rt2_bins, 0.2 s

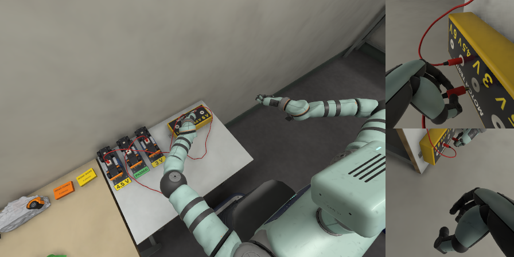R 501 -359 1000, 76 -48 -43, 55 84 3, 17, tips 14 19 90, 14 60 92, 5 37 63. L 692 6 878, 74 13 -66, -21 98 -4, 2, tips 14 -27 91, 16 -46 93, 5 -38 53. Base. Camera 229 294 1744, 38 -29 -88, -58 -81 1

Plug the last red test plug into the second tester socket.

0 128 128 128 128 128 128 200 128 128 128 128 128 128 128 128 128 128 128 128 128 128 128 255 128 128 128 129 128 127 128 128 128 128 128 128
